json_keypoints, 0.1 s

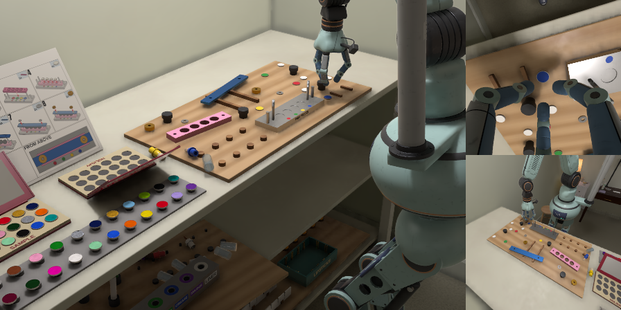R 337 -178 75, 0 0 -100, 71 70 0, 29, tips 0 -23 146, 19 11 147, -19 11 147. Base. Camera -527 1275 779, 56 -66 -50, -77 -64 -1
{"arm": {"points": [337.7, -178.7, 194.7, 319.9, -195.7, 74.7, 354.7, -161.2, 74.7], "thumb": [0.0, -22.6, 146.5], "index": [19.4, 11.1, 146.8], "middle": [-19.4, 11.4, 146.8]}, "base": [0.0, 0.0, 0.000]}

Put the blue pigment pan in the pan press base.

{"arm": {"points": [337.7, -178.8, 186.7, 319.2, -195.1, 66.7, 355.4, -161.7, 66.7], "index": [19.6, 11.4, 146.9], "middle": [-19.7, 11.6, 146.9]}}
